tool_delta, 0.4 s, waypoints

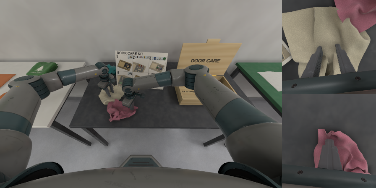R -69 669 386, 0 100 1, -42 1 -91, 0. L -256 669 532, 0 100 1, -42 0 -91, 36. Base. Head 0 52. Camera 683, 0 79 62, 100 0 0

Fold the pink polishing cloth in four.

R512500515499501500500 L499502516500500500499 B500500500
